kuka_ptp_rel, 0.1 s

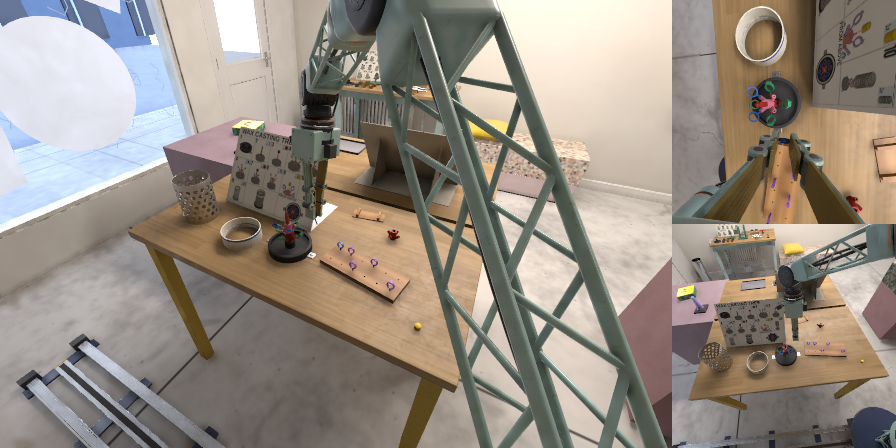R joints -18 43 78 7 69 -39, 823 293 147, -19 6 -98, 79 -59 -19, 21. Torso joints 56. Base. Camera 67 212 651, 80 1 -59, 2 -100 0

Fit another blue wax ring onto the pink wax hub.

PTP_REL {A1 -1.27, A2 1.79, A3 -4.17, A4 -1.31, A5 3.03, A6 8.61}
GRIP(0.1)
